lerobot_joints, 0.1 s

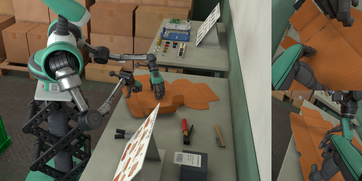R joints 27 29 -42 119 40 -69 3, 412 10 48, 0 12 -99, 62 78 10, 30, tips 16 16 107, 16 78 108, 6 44 74, -10 40 66, -21 39 60. L joints 51 20 -38 69 72 -76 -62, 563 66 14, 3 -3 -100, -10 99 -4, 96, tips 12 14 121, 21 -106 124, 4 -106 125, -13 -107 122, -28 -104 102. Torso joints 237. Base. Camera 158 -1586 993, 15 86 -49, 99 -16 2
{"right_j1.pos": 27.4, "right_j2.pos": 28.9, "right_j3.pos": -41.6, "right_j4.pos": 119.4, "right_j5.pos": 40.3, "right_j6.pos": -68.7, "right_j7.pos": 2.9, "right_grip.pos": 31, "right_thumb_x.pos": 15.8, "right_thumb_y.pos": 16.0, "right_thumb_z.pos": 106.9, "right_index_x.pos": 16.0, "right_index_y.pos": 78.0, "right_index_z.pos": 107.7, "right_middle_x.pos": 6.2, "right_middle_y.pos": 43.8, "right_middle_z.pos": 74.4, "right_ring_x.pos": -10.0, "right_ring_y.pos": 40.0, "right_ring_z.pos": 66.4, "right_little_x.pos": -21.2, "right_little_y.pos": 39.0, "right_little_z.pos": 60.0, "left_j1.pos": 51.4, "left_j2.pos": 19.6, "left_j3.pos": -38.4, "left_j4.pos": 68.7, "left_j5.pos": 71.8, "left_j6.pos": -75.9, "left_j7.pos": -61.9, "left_grip.pos": 100, "left_thumb_x.pos": 11.8, "left_thumb_y.pos": 13.7, "left_thumb_z.pos": 121.5, "left_index_x.pos": 21.1, "left_index_y.pos": -105.7, "left_index_z.pos": 124.2, "left_middle_x.pos": 3.9, "left_middle_y.pos": -105.9, "left_middle_z.pos": 124.9, "left_ring_x.pos": -12.5, "left_ring_y.pos": -106.9, "left_ring_z.pos": 121.6, "left_little_x.pos": -28.2, "left_little_y.pos": -104.4, "left_little_z.pos": 102.2, "t1.pos": 237.1, "forward.pos": 0.0, "left.pos": 0.0, "turn_left.pos": 0.0}

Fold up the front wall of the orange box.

{"right_j1.pos": 26.9, "right_j2.pos": 28.6, "right_j3.pos": -41.2, "right_j4.pos": 119.5, "right_j5.pos": 40.1, "right_j6.pos": -69.1, "right_j7.pos": 2.5, "right_grip.pos": 31, "right_thumb_x.pos": 15.5, "right_thumb_y.pos": 16.2, "right_thumb_z.pos": 106.9, "right_index_x.pos": 15.7, "right_index_y.pos": 78.8, "right_index_z.pos": 107.9, "right_middle_x.pos": 6.1, "right_middle_y.pos": 43.8, "right_middle_z.pos": 74.7, "right_ring_x.pos": -10.0, "right_ring_y.pos": 40.2, "right_ring_z.pos": 66.4, "right_little_x.pos": -21.6, "right_little_y.pos": 38.9, "right_little_z.pos": 59.7, "left_j1.pos": 50.6, "left_j2.pos": 18.9, "left_j3.pos": -38.8, "left_j4.pos": 66.1, "left_j5.pos": 71.9, "left_j6.pos": -75.4, "left_j7.pos": -63.4, "left_grip.pos": 93, "left_thumb_x.pos": 19.0, "left_thumb_y.pos": 7.9, "left_thumb_z.pos": 123.0, "left_index_x.pos": 21.1, "left_index_y.pos": -105.7, "left_index_z.pos": 124.2, "left_middle_x.pos": 5.6, "left_middle_y.pos": -100.5, "left_middle_z.pos": 127.1, "left_ring_x.pos": -12.6, "left_ring_y.pos": -106.9, "left_ring_z.pos": 121.5, "left_little_x.pos": -28.2, "left_little_y.pos": -104.4, "left_little_z.pos": 102.2, "t1.pos": 236.0, "forward.pos": 0.1, "left.pos": 0.1, "turn_left.pos": 0.0}
